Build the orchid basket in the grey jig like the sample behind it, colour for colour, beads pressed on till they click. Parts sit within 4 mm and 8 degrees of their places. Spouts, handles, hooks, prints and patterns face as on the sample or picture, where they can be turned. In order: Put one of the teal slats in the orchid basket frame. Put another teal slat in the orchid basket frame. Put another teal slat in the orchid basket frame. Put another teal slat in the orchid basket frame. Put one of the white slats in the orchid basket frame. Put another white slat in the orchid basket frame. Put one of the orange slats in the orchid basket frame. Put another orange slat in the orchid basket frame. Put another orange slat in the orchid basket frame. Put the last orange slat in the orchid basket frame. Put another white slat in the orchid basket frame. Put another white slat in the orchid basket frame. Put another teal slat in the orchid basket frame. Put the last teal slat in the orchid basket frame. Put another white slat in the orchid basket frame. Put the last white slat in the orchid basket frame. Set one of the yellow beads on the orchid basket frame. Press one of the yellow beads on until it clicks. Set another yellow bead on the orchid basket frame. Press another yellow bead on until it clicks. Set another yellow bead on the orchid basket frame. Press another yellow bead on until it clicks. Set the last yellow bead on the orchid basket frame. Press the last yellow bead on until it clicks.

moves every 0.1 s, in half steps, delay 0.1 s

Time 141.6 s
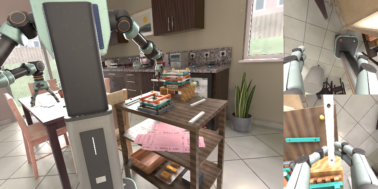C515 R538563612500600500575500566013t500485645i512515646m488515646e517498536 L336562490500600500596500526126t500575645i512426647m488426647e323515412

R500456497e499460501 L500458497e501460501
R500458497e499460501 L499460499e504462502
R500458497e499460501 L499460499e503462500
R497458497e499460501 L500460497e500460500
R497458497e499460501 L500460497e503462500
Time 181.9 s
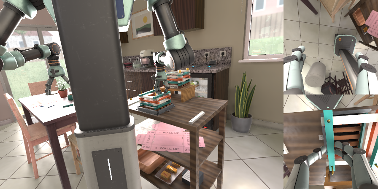C515 R529567499501600501430500572023t500479646i512519647m488520647e541508420 L379542467500600500600500509126t500575645i512426647m488426647e354494392

R500476497t500499500
R502452496
R515444487
R533454470t500501500i500498500m500499500
R553480449500498500500t500504499i500496499m500496499
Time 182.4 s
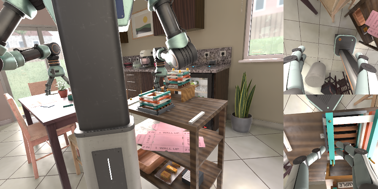C515 R530559498501600501430500572027t500477646i512522647m488522647e547507420 L379542467500600500600500509126t500575645i512426647m488426647e354494392

R568510432t500503500i500497500m500497500
R570530428t500504499i500496499m500496499
R567538431499498501500t500500501i500500499m500499500
R568542432499498501500t500499500i500501500
R567542434
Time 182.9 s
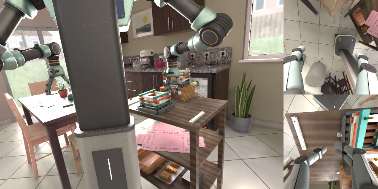C515 R547562481501600501429500571019t500481645i512517646m488518646e577483411 L379542467500600500600500509126t500575645i512426647m488426647e354494392

R568544435500498500500
R565546438
R564548437500498503500
R562550438
R551544449
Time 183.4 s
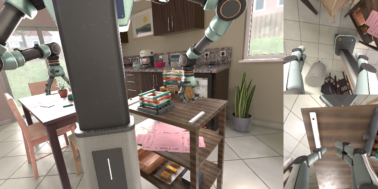C515 R565575464500600500428500570022t500480645i512519647m488518646e589462411 L379542467500600500600500509126t500575645i512426647m488426647e354494392

R534532463
R516516482
hold
hold
hold
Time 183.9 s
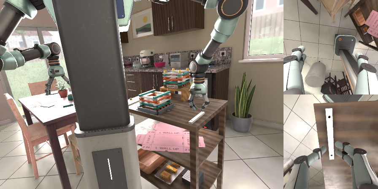C515 R574583455499600500428499569022t500480645i512519647m488518646e587463407 L379542467500600500600500509126t500575645i512426647m488426647e354494392

hold
hold
hold
R499498501
hold
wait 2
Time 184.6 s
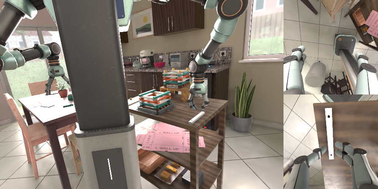C515 R574583456500600500428500569022t500480645i512519647m488518646e587463407 L379542467500600500600500509126t500575645i512426647m488426647e354494392

R499516499
R497532497500498500500
R497536497
R499530499
R499522499
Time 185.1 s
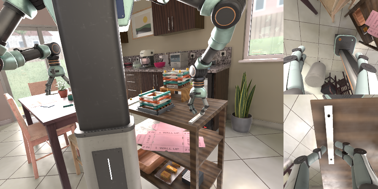C515 R573589456499600500427499569022t500480645i512519647m488518646e582471403 L379542467500600500600500509126t500575645i512426647m488426647e354494392

R500516500t500504500i500496500m500496500
R500512500i500495500m500495500
Rt500505500i500495500m500495500
R499502499t500499500i500495500m500498500
Rt500502499i500498499m500498499
